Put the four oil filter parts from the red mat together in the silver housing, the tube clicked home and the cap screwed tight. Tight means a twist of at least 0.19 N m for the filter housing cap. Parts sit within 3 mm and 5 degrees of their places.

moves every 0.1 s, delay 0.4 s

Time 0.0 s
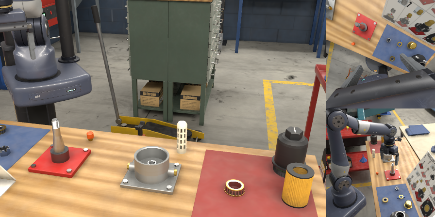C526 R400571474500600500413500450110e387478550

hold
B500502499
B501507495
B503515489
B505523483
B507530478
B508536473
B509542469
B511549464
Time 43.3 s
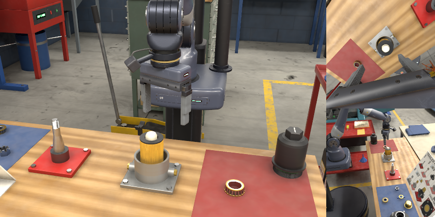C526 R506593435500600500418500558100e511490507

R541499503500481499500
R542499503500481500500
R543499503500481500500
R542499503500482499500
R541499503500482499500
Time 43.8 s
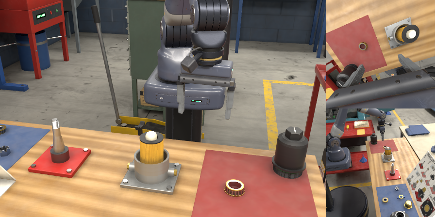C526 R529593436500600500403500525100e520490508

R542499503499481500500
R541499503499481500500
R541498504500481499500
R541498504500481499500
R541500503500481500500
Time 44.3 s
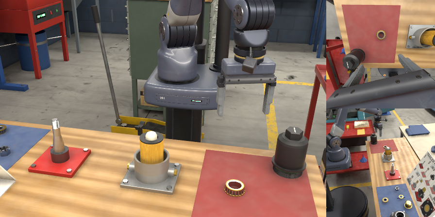C526 R552593437500600500401500489100e530491507

R536507502500482500500
R527514502500484499500
R516516502500488499500
R506514501500492499500
R501509501
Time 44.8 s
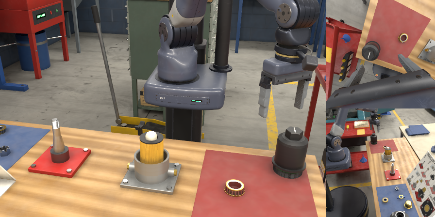C526 R576592439499600500411499454100e540495506

R499502501499499500500
hold
R499498501500500500500
hold
hold
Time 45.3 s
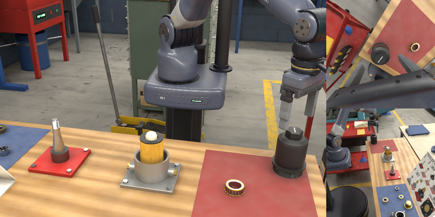C526 R584600439500600500422500438100e545499503

hold
hold
hold
R499499500
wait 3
R499508502
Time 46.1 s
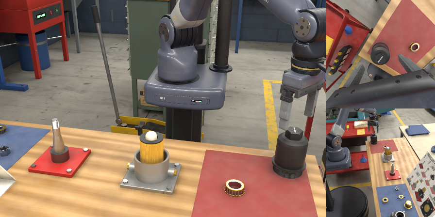C526 R584600439500600500422500437100e545499503

R499517503
R500525503
R500528502
R499529501
R499525501
R499518501
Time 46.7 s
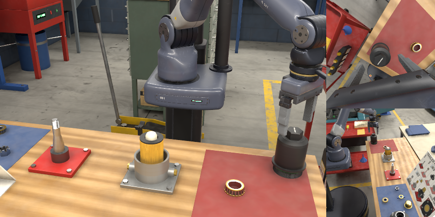C526 R584605440500600500422500437100e546500502

R499512501
R499506501
hold
hold
R500498500500500499460
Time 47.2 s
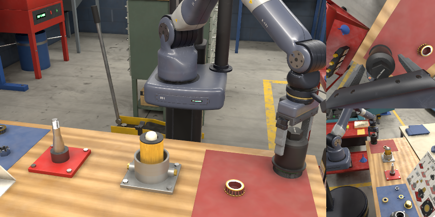C526 R584618440500600500422500437100e549505497

R500499500500500499460
R499499501500500500460
R499499501500500500460
R499499501500500500460
R499499501500500500490
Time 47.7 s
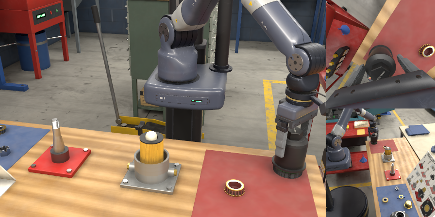C526 R584619440500600500422500437093e549506496

R499499501500500500490
R499499501500500500490
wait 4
R500488501500494500500
R499476501500487500500
R496468501499483500500
R492467500500482500500
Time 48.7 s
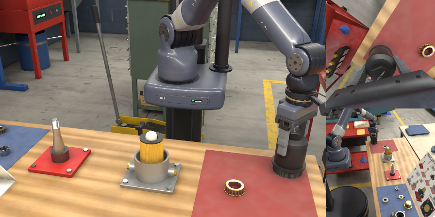C526 R584619440500600500422500437073e549506496

R484470500500481500500
R476475499500481500500
R469481499500481500500
R467486499500481501500
R466489499500481501500
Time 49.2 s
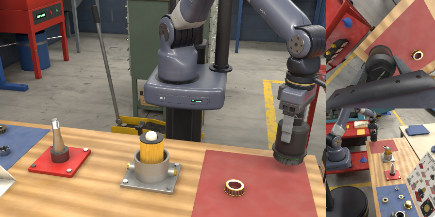C526 R582607440500600500439500421073e546501501

R466489499500481500500
R465489499500481500500
R465489499499481500500
R466490499499481501500
R466489498500481501500
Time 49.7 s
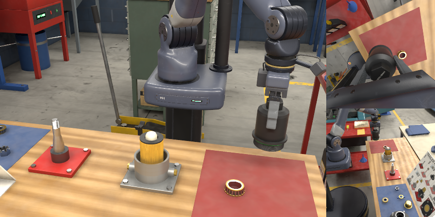C526 R567598439500600500471500404073e537494505

R466490499500481500500
R465489499500481500500
R465489499500481501500
R466489498500481501500
R466489499500481500500
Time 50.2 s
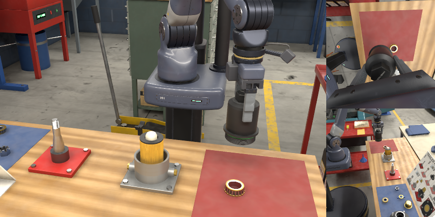C526 R548592438500600500507500400073e528490508

R466490499500481500500
R465489499499480500500
R466489499499481501500
R466489499500481501500
R466490499500481500500
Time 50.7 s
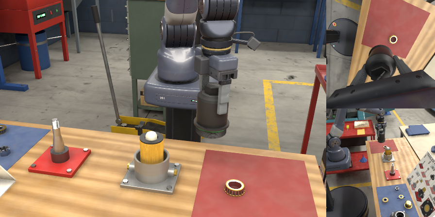C526 R530587436500600500542500409073e520488511

R466490499500481500500
R466491499500481501500
R468498499500481501500
R472506499500482500500
R483511499500486500500
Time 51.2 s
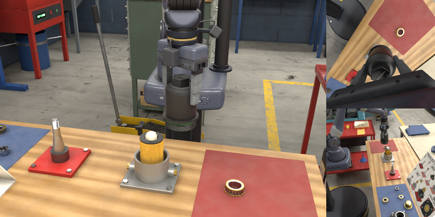C526 R511582435500600500572500431073e513487513

R493512500500491500500
R498508501500495500500
hold
hold
hold
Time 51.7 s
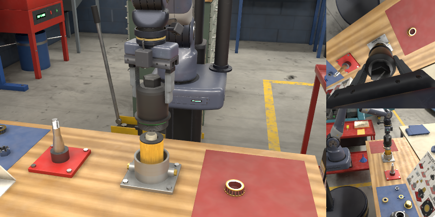C526 R496582434500600500591500458073e508488511

hold
R500499501
hold
R501499501
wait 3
R499503501
R499507501500500501500
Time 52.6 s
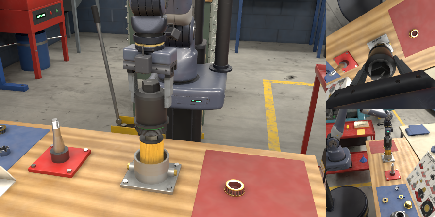C526 R495585434500600500593500462073e508489510

R499511501
R500515501
R500520501
R500522501
R499522501499500500500
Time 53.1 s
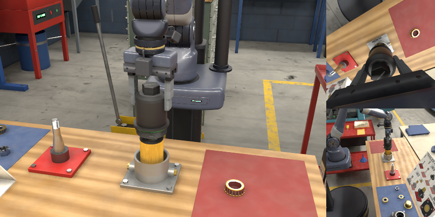C526 R496587434500600500593500462073e508489509

R499522501
R499518501
R500514501
R500510501
R500508500
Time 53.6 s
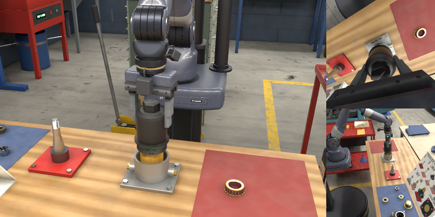C526 R495599434499600500593500462073e507492504

R500507501
R500505501
hold
hold
R500502502500523499500
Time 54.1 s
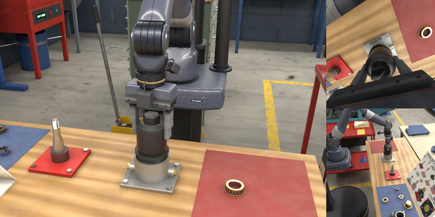C526 R495606434499600500593500462073e506494501

R500502502500546499500
R500502502500554499500
R500502501499557499500
R500502501499557499500
R501502501499557499500
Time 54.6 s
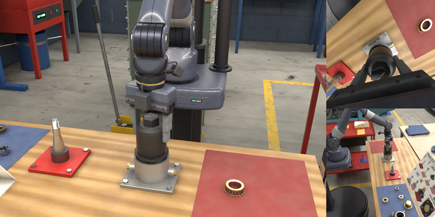C526 R495606434499600500586500450072e506495500

R501502501499555499500
R501502501498555499500
R501502501498556499500
R501502501498557499500
R500502501498556500500
